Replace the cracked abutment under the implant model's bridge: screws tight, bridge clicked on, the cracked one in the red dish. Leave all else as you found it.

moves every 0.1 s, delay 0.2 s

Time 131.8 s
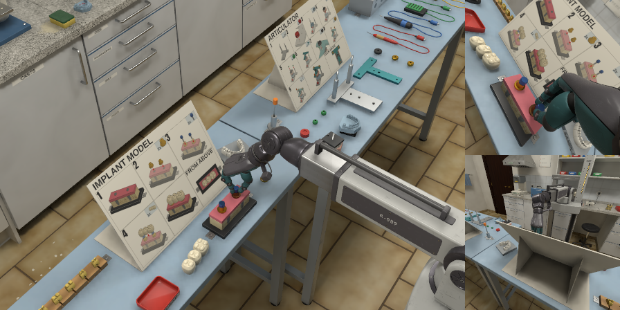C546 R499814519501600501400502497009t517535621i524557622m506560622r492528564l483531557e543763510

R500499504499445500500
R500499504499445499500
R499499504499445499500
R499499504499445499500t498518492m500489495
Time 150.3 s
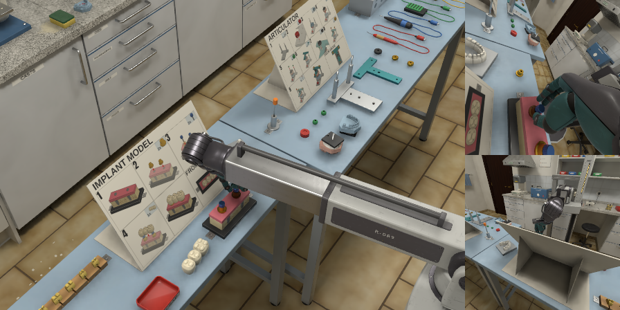C546 R499814520500600500597500524022t515529622i524566623m507566623r491532578l482532570e495763499

Rt500501500i500493499m500494500
Ri500494499
Rt500505498i500498500m499498499
Rt501515495i499496499m499494497r500499497l501500498
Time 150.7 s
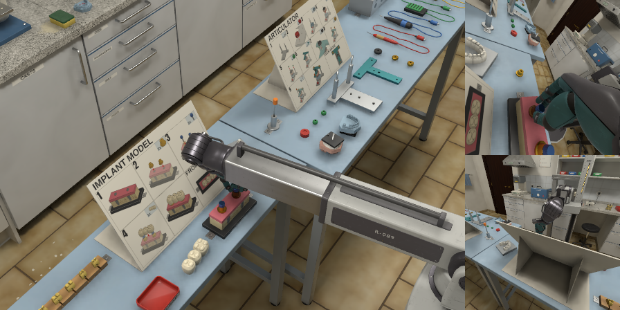C546 R499814520500600500597500524014t515531623i524559622m507560624r491532578l482532570e495763499

Rt502522491i498493498m499490495r500499496l501499496
R500499501500488500500t502520492r500499496l502499496
R500499501500466500500t502521492i499493498m500489495r500499496l502500496
R501499500500451501500t502518493i499494498m500490495r500499496l502500496
R501499500500446501500t502520492i499493498m499489495r500499496l501499496
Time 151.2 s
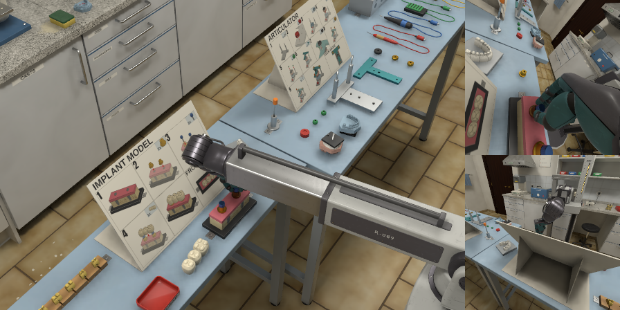C546 R499814520500600499588500547010t515534622i523557622m506559623r491531574l483531565e498763494

R501499501501445500500t501521491r500499496l500499496
R501499501501445500500t500521491r500499496l500500497
R502499501501446501500r500499496l500500498
R502499502501445501500t499521491r500499496l500500498
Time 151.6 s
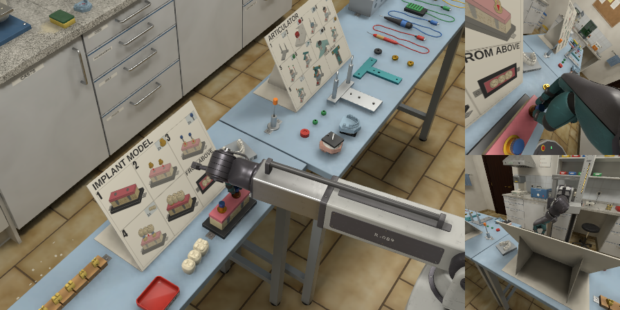C546 R498814520501600499526501597009t517534622i523557622m505558623r492529570l483530560e517763483

R502499502500445501500
R502499502500445501500t498521491r500500496
R502499502500445501500
R502499503500446501500
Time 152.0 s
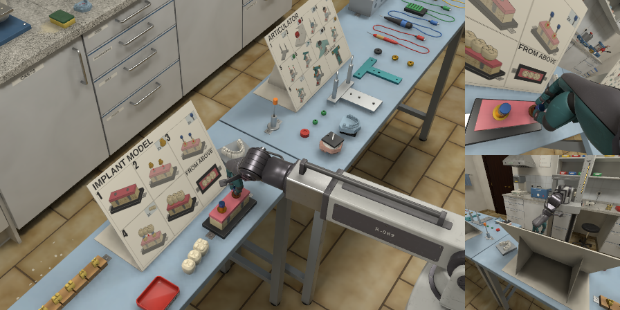C546 R498814520502600499446501584009t517534622i523557622m505558623r492528566l483530557e537762486

R502499504500446502500t497520492i499492498r500500497l501501500
R502499504499446502500
R501499504499445501500
R501499504499445501500
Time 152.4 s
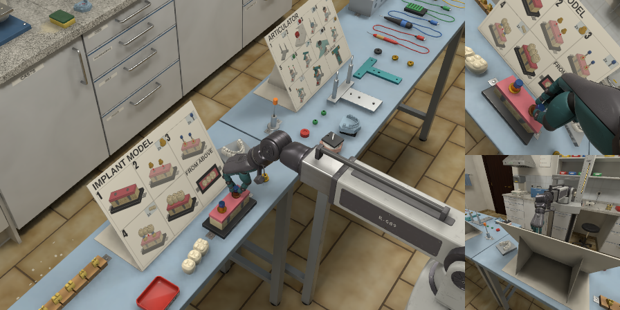C546 R499814519501600501402501518008t517535622i524558622m505559623r492528565l483531556e545763502

R500499504499445500500t496519492l500500501
R500499504499445500500
R500499504499445500500
R499499504499445500500
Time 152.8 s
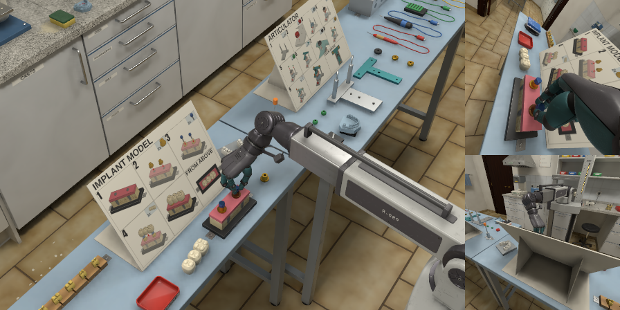C546 R499814520500600501420501439008t516535622i524558622m505559623r492528564l483531556e536763522

R499499504499445499500t496518492m501488494
R499499503499445499500
R499498503499458499500t499509497i499496499m500493497r500500499
R499498502499480499500t502500500i500501500m498498500r500500501l500500499
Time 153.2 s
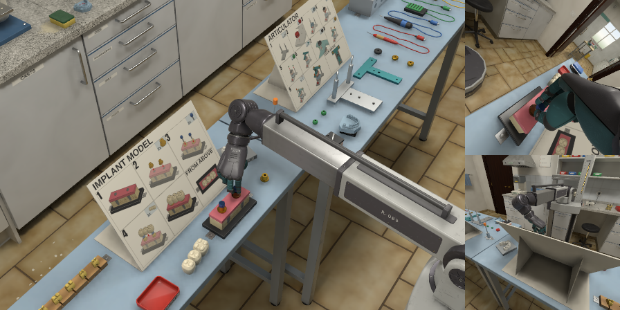C546 R499814520499600501491501400009t514536621i524557622m507561623r492528564l483531556e517763531

Rt502499500m498499500r499500500l500500499
Ri500501500r500500499l500500501
Rt501499500m500500499r500500499l500500501
R499500501i499501500m500500499
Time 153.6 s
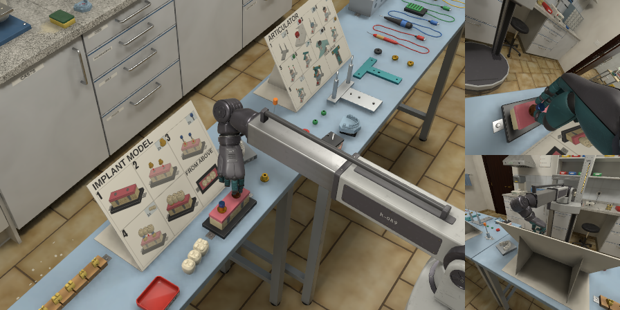C546 R499814520500600500509500400012t515534622i524560622m505563624r492528564l483531556e512762532

Rt500495500i499505501m500504499r500500501
Ri499508501m500505499r500501505l500500505
Rm501503499r500501506l500500509
Ri500502500m501501500r499503507l500501510
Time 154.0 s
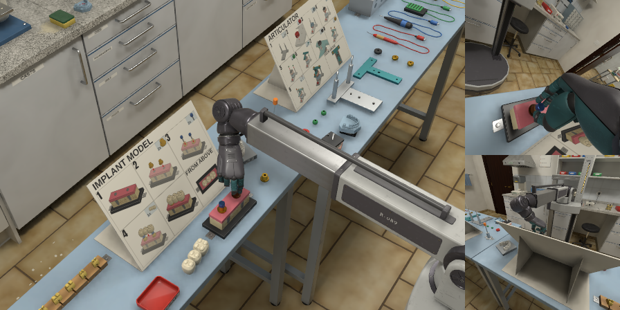C546 R499814520500600500509500400020t515530622i524565623m505566623r492528566l482531557e511762532

R500500501500512500500r499502507l500500504
R500500501500534500500r499501506l500501502
R501500500500549500500l500501502
R501500500500554500500m500499500l500501505
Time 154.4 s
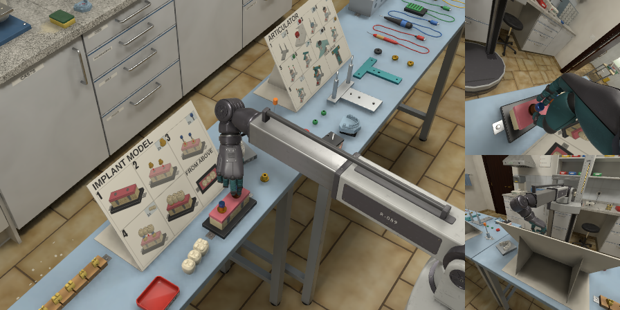C546 R499814521500600500485501401023t515529622i524567623m506567623r491531576l482531565e517762532

R501500500500555501500
R500500500500555501500
R500499500500556501500
R500500500501556501500
